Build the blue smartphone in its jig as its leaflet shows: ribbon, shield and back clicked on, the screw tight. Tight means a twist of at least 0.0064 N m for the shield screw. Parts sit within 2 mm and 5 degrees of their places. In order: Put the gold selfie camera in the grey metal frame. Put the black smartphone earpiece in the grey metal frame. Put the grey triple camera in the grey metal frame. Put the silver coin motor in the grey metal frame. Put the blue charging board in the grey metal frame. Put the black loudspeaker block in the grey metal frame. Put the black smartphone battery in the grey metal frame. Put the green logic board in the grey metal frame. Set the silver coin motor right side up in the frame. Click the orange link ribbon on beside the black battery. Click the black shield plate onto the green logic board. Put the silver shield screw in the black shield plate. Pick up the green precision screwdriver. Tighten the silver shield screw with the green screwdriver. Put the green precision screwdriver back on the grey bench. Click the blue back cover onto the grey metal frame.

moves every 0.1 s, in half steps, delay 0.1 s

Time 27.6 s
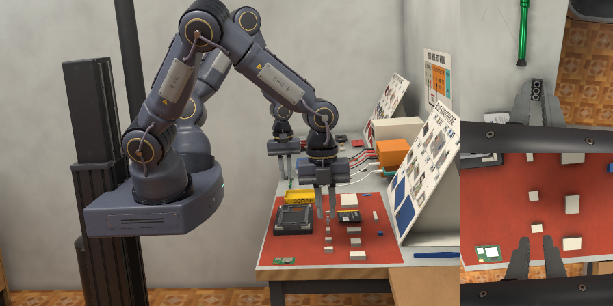C512 R546604538500600500599500483016e489491535 L537622695500600500401500516012e511489691

L500470502
L500474500
hold
L498496500
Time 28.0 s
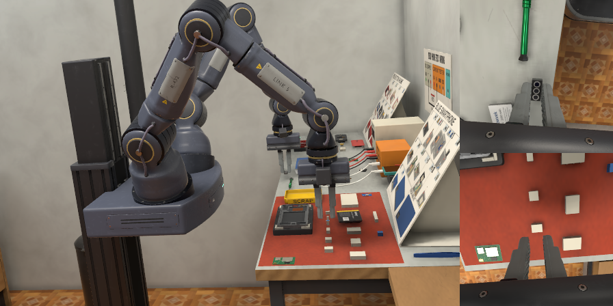C512 R546604538500600500599500483016e489491535 L538617696500600500401500516012e508486691

hold
hold
L498474496
L496452484
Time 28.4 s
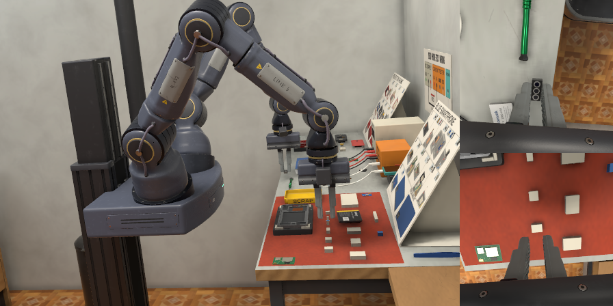C512 R546604538500600500599500483016e489491535 L537617696500600500401500516012e507486691

L492454444
L488474404
L486490380
L486496372
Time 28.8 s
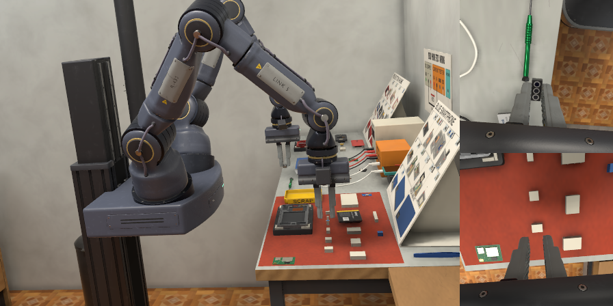C512 R546604538500600500599500483016e489491535 L536609682500600500401500516012e501481685

L486500370
L484500372
L484500372e500504424
L486498372e496506426
